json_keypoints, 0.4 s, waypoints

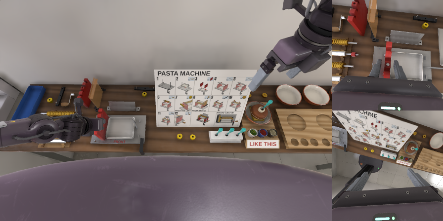R 376 -277 438, 0 0 -100, 34 -94 0, 110. L 398 304 109, 49 -1 -87, -1 -100 1, 34. Base. Head 0 63. Camera 118 0 769, 45 0 -89, 0 -100 0
{"right": {"points": [376.3, -277.2, 558.0, 353.8, -216.1, 438.1, 398.4, -338.2, 438.0]}, "left": {"points": [339.2, 304.7, 213.2, 397.7, 276.7, 108.7, 398.1, 330.6, 108.4]}, "base": [0.0, 0.0, 0.000], "head": [-0.001, 1.099]}

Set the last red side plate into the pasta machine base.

{"right": {"points": [375.8, -276.9, 558.2, 353.4, -215.6, 438.4, 398.4, -337.5, 438.0]}, "left": {"points": [339.4, 305.0, 263.3, 397.6, 274.0, 158.7, 398.0, 333.9, 158.3]}, "base": [0.1, 0.2, 0.000]}
